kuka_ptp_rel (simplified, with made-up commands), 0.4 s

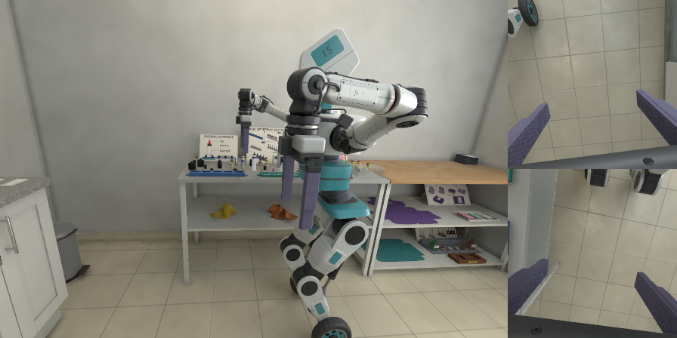R joints 114 32 -92 100 -68 97 -111, 424 -118 237, 0 0 -100, 0 100 0, 128. L joints -12 115 11 72 114 -95 -12, 386 600 244, 0 0 -100, 0 100 0, 128. Torso joints 317. Base. Camera 555 1061 469, -15 -95 -28, -99 14 4

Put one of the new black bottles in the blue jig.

R: PTP_REL {A1 1.28, A2 13.34, A3 -0.27, A4 12.59, A5 0.40, A6 0.64, A7 10.47}
R: GRIP(88.0)
SET_base({forward -0.3, left 0.0, turn_left -0.01})
